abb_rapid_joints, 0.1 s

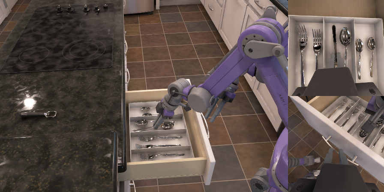R joints -23 21 153 29 68 -64, 329 100 93, 10 56 -82, 98 -18 -1, 18. L joints 1 36 148 -12 65 52, 513 233 29, 33 19 -93, 75 -65 12, 5. Torso joints 317. Camera -2 867 911, 51 -56 -66, -75 -66 -2
T_ROB_R: MoveAbsJ [-23.0,21.0,153.3,29.1,67.7,-64.3], vmax, fine, tool0;
T_ROB_R: g_MoveTo 18.0;
T_ROB_L: MoveAbsJ [1.2,35.6,147.8,-11.8,65.4,52.1], vmax, fine, tool0;
T_ROB_L: g_MoveTo 5.0;
Set_torso [317.2];

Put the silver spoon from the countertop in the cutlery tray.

T_ROB_L: g_MoveTo 18.0;
